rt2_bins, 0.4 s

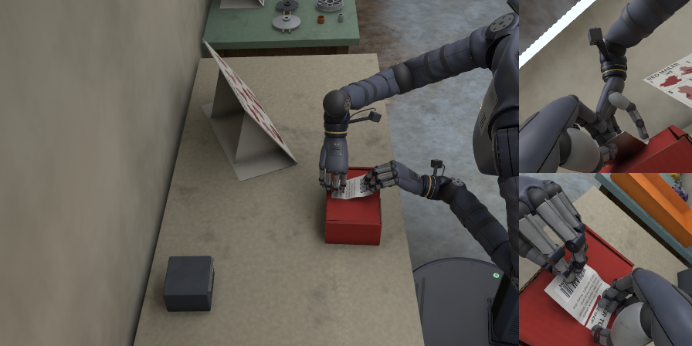R 461 54 102, 3 -13 -99, -14 98 -13, 24, tips 15 27 124, 21 65 125, 4 67 125, -12 68 122, -27 70 110. L 380 58 120, 91 14 -40, -40 -6 -92, 0, tips 16 -38 124, 22 -53 125, 5 -54 125, -12 -48 121, -27 -51 109. Base. Camera 314 1213 1251, 22 -69 -69, -97 -25 -7

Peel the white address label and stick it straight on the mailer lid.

0 128 128 128 128 128 128 179 128 128 128 128 129 128 128 128 128 128 128 128 128 128 128 128 128 128 128 128 128 189 127 139 128 128 120 128 128 121 128 128 117 128 128 119 128 128 128 128
